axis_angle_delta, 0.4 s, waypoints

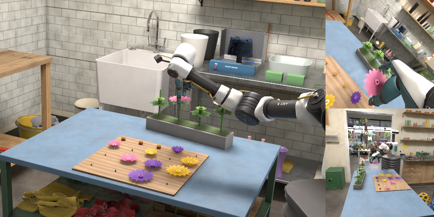R 330 -748 1136, 0 0 -100, -33 -95 0, 87, tips 15 -3 125, 24 100 126, 6 98 125, -10 41 59, -21 41 53. Base. Camera 753 1052 1702, -18 -93 -32, -98 17 6

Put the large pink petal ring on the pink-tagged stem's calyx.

position: 0.2 0.2 0.1; gripper: 7.2; thumb: 0.0 0.4 0.0; index: 0.0 0.0 0.0; middle: 0.0 -0.4 0.0; ring: 0.0 0.0 0.1; little: 0.0 0.0 0.0
base: -3.3 -2.5 -1.5
